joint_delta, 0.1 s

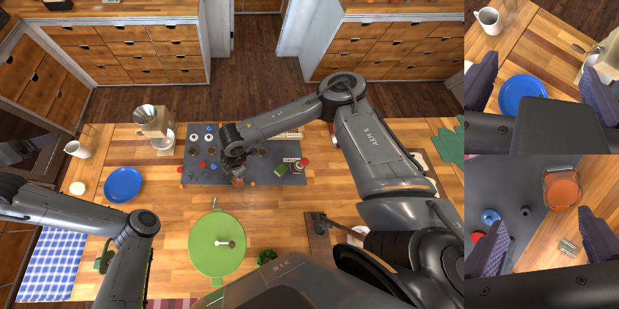R joints 84 26 -109 111 -71 -13 68, 381 -104 1080, 1 0 -100, -96 -27 -1, 78. L joints 41 -3 32 107 1 -102 -33, 613 440 1362, 71 0 -71, 0 -100 0, 94. Torso joints 661. Base. Head -23 69. Camera 211 -22 1768, 33 -14 -93, -40 -92 0

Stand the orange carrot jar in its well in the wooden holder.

R474521486531513465546500 L499500500500500501500500 B500500500
